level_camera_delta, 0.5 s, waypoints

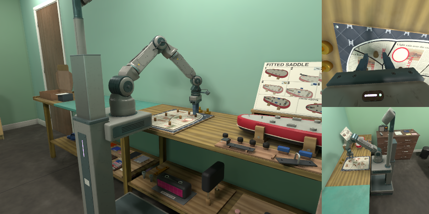R 238 370 1470, 0 100 0, -50 0 -87, 42. Base. Camera 421, -1 22 98, 100 3 0

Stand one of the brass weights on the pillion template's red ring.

R557461567500445500500
